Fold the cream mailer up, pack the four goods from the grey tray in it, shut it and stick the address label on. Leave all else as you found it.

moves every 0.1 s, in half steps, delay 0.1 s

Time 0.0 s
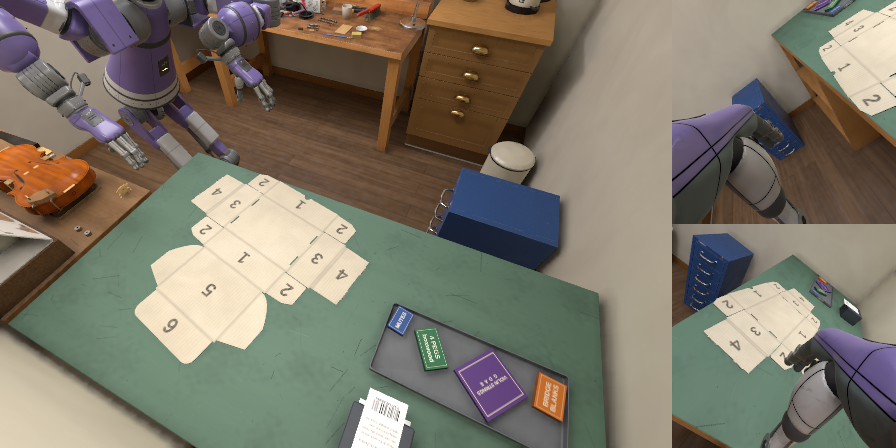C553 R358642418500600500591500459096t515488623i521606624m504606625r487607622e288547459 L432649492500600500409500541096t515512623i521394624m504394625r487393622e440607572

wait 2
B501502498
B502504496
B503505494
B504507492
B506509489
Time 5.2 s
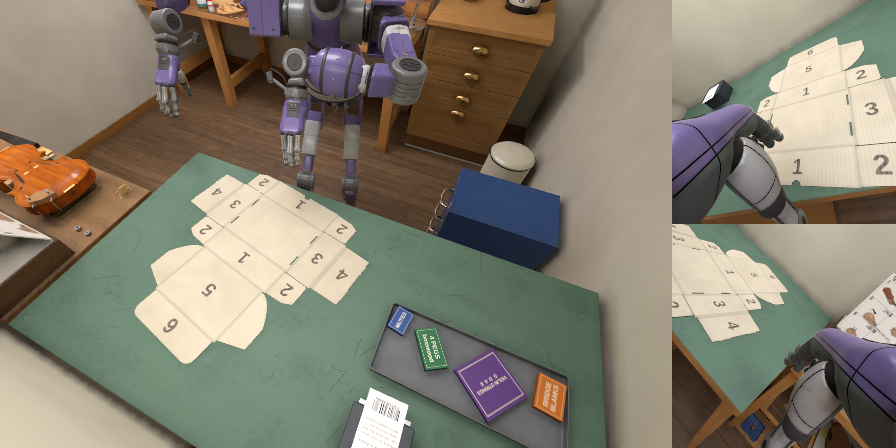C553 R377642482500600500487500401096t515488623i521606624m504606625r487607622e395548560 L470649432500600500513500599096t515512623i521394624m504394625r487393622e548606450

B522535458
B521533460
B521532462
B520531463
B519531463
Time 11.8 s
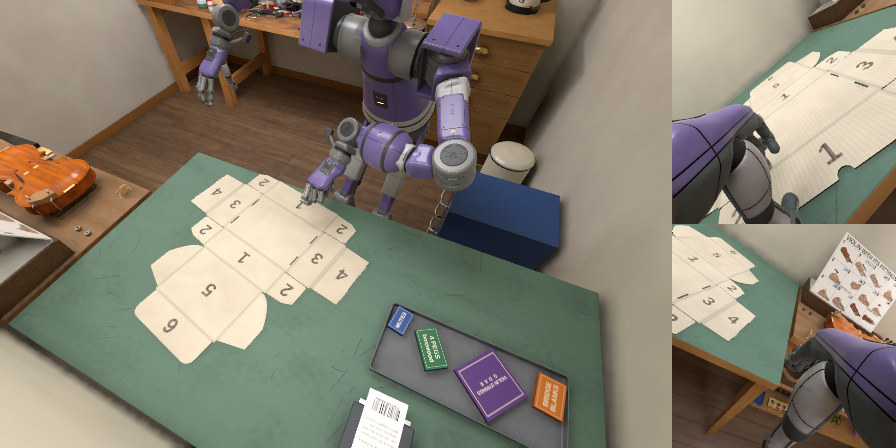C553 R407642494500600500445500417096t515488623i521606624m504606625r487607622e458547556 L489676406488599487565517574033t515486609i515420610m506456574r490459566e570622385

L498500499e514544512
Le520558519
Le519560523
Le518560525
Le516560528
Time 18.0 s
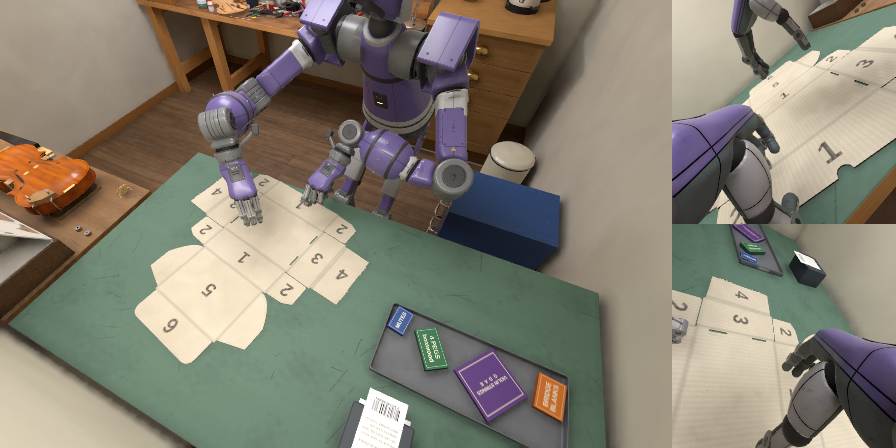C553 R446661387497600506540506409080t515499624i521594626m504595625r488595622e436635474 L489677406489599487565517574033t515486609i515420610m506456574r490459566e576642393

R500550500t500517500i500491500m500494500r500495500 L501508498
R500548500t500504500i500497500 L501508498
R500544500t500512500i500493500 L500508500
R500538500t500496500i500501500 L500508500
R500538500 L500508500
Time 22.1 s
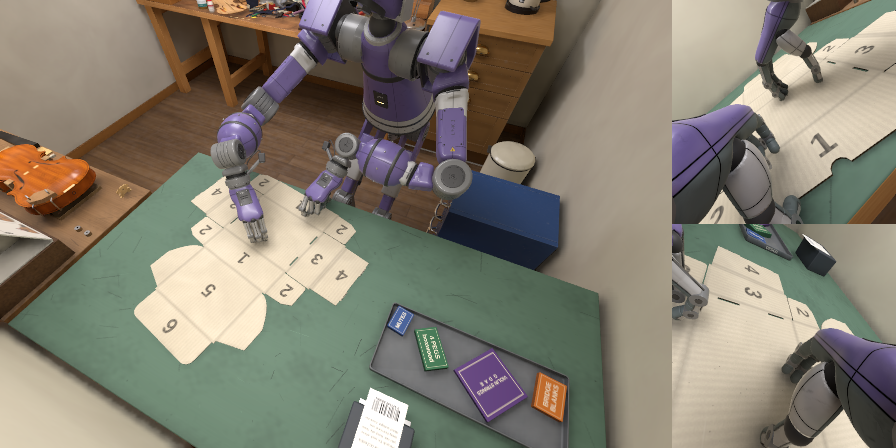C553 R446683386499600501539501408066t515508625i520592625m504586624r488587622e440644479 L486685403489599487565517574035t515488610i515420610m506456574r490459566e577644395

Ri501500500 L490464487
Ri501498500 L486460481t500500499
Rt500502500i501500500m500504502 L481460473
Rt500509500i501494501m500499501 L474460463
Rt501517499i500489501m500496501 L468470458t500501500e482472486
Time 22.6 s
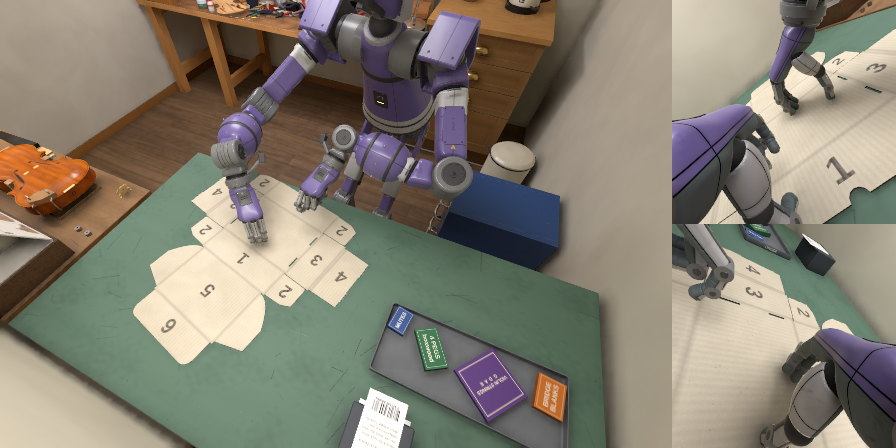C553 R446683386499600501539501408066t515508625i520593625m504586624r488587622e440644479 L484675399488598487565517574033t515486609i515420610m506456574r490459566e574640392

Rt501519498i500487501m500495500 L465480453
Rt501512499 L463490450
Rt500501500m500498501 L461500447
Rt499486501i501492500m500501501r500497500 L461510449
Rt499483501i502494500m500504501r500499500 L465520453
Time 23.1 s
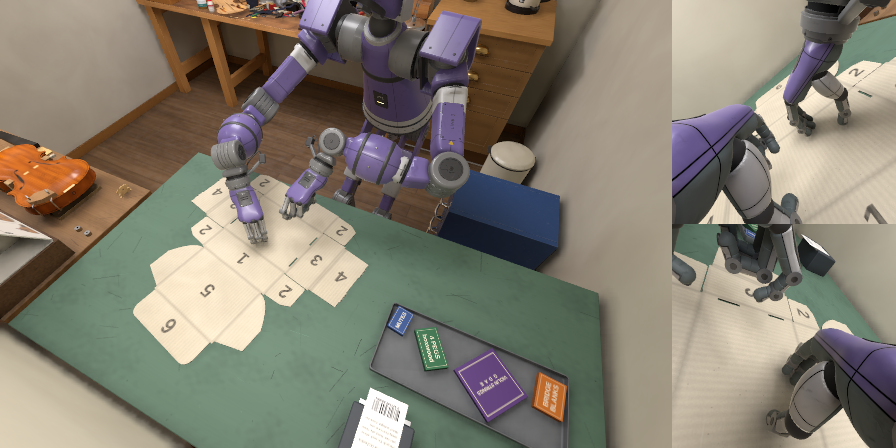C553 R446683385499600501539501408047t516525624i520590625m504582624r488587622e441644478 L475670387489599487565517574034t515487609i515420610m506456574r490459566e569635390

Rt499481500i502493500m500505501 L471524460
Rt499483500i502492501m500506502r500501500 L475526466e487500501
Rt500487499i502491501m500507502 L491514481
Rt500499500i502489501 L514492502
Rt500505500i502488501m499507502 L541480515
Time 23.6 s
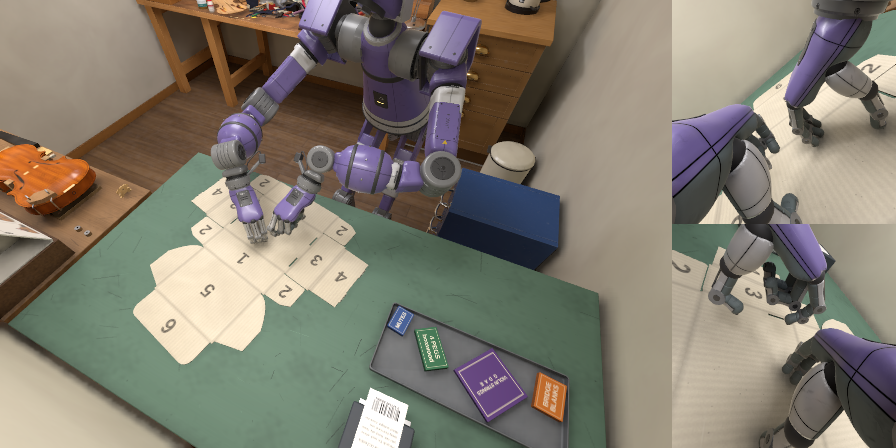C553 R446683385499600501539501408069t515503624i520591625m505583624r488586622e440644478 L468675378489599487565517574034t515487609i515420610m506456574r490459566e565635391

Ri502487501m499508502 L564478518
Ri502486501 L574486514
Ri502485501m499509503 L578500506
Ri502484501 L575512497e580490501
Ri502483500m498510502 L575518486e581486503
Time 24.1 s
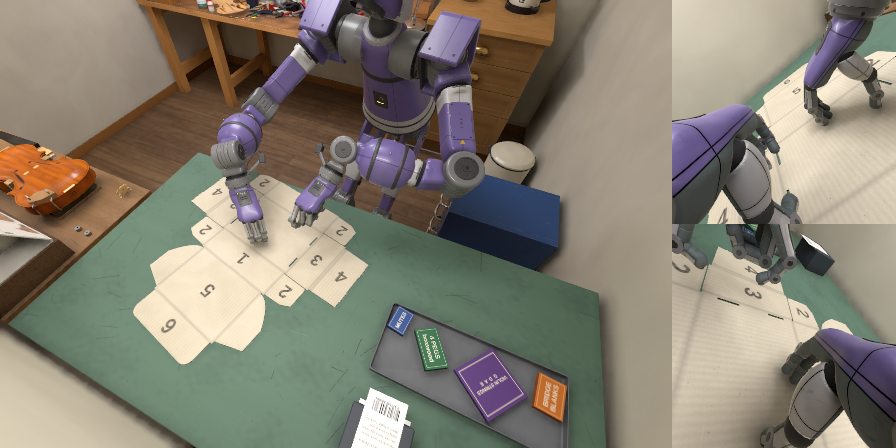C553 R446683385499600501539501408065t515507624i521591625m505583624r488586622e440644478 L484671382488598487565518574034t515487609i515420610m506456574r490459566e580634389

Ri501484500 L573524481e580488510
Ri501484500m498511502 L565530479e573490513
Rm499511502 L546524482
L524514490
hold
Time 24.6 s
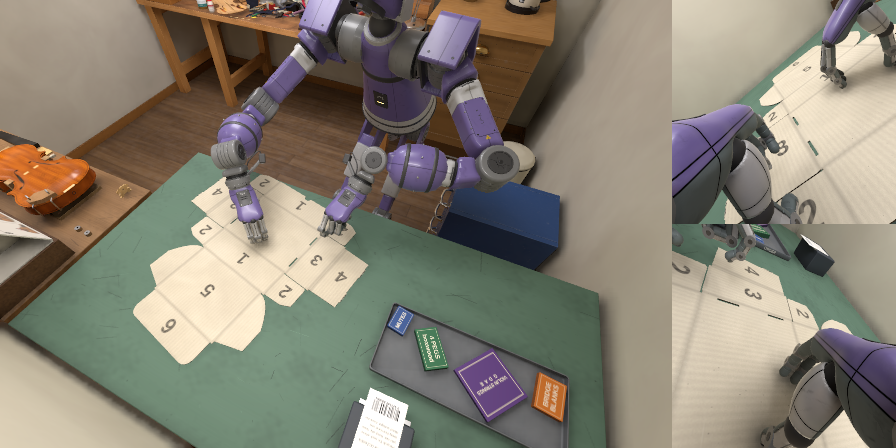C553 R446682385499600500539501408063t515508624i522585626m503584625r488586622e440644478 L502677378488598487565518574034t515487609i515420610m506456574r490459566e599631392

Ri500486499
Rm499511501
hold
Ri499488499 L496500505
Rm500511502 L486490540498502499500
Ri499489500 L473480575
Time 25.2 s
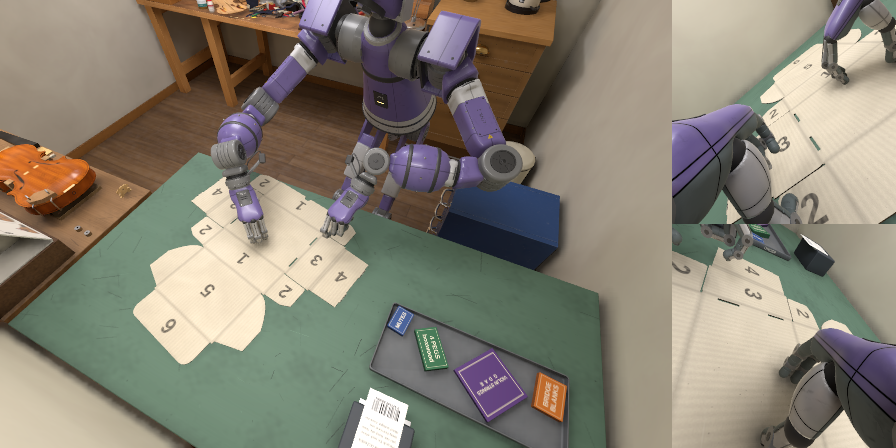C553 R446682385499600501539501408062t515508624i522583625m503585625r488586622e440644478 L503677378488598487565517574034t515487609i515420610m506456574r490459566e599631392

Ri499490500m501511502 L461482588499502497500
Ri499492500 L456494579501502498500
L454518563e433532505
Ri499493500 L455536551e440534509
Rm501510502 L465544533e460530512
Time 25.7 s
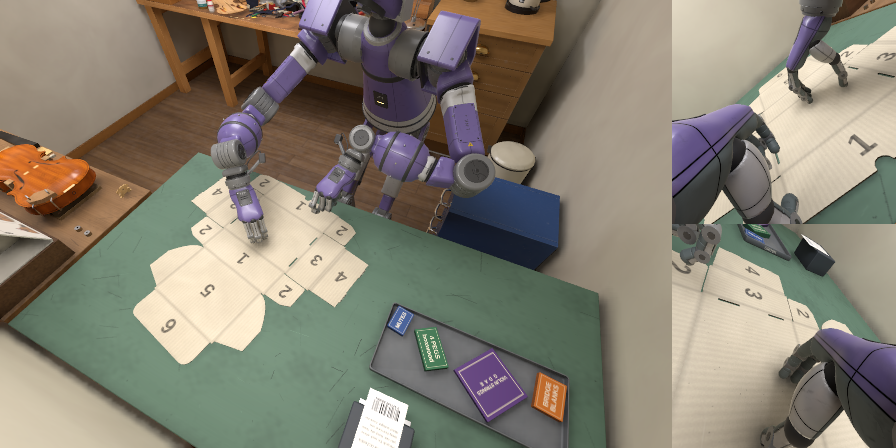C553 R446682385499600501539501408062t515508624i522582626m503586625r488586622e440644478 L494675398489598487566518573034t515487609i515420610m506456574r490459566e585638392

Ri499494500 L477544519502500501500
Ri498494500m502509502 L488538508
Ri498495500 L494534500
Ri498496500 L494520493
L492510488
